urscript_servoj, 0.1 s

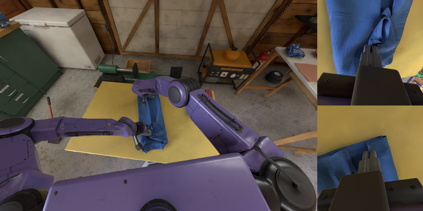R joints 97 -23 21 49 -41 -65 83, 618 -29 27, 31 -35 -88, -12 -94 33, 2. L joints 79 46 67 130 -110 -52 107, 326 22 43, 8 -47 -88, -3 -88 47, 3. Torso joints 781. Base. Head -8 58. Camera 119 -10 683, 53 -7 -85, -14 -99 0
servoj([1.6980, -0.3953, 0.3630, 0.8544, -0.7108, -1.1303, 1.4500]) # right
rq_move(248) # right
servoj([1.3791, 0.7957, 1.1624, 2.2713, -1.9281, -0.8994, 1.8675]) # left
rq_move(247) # left
set_torso([0.781])
set_base([0.000, 0.000, 0.0000])
set_head([-0.1385, 1.0106])

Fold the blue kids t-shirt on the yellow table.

servoj([1.6905, -0.3994, 0.3634, 0.8404, -0.7075, -1.1382, 1.4487]) # right
rq_move(242) # right
servoj([1.3729, 0.8078, 1.1589, 2.2690, -1.9348, -0.8811, 1.8494]) # left
rq_move(240) # left
set_base([0.000, 0.000, 0.0001])
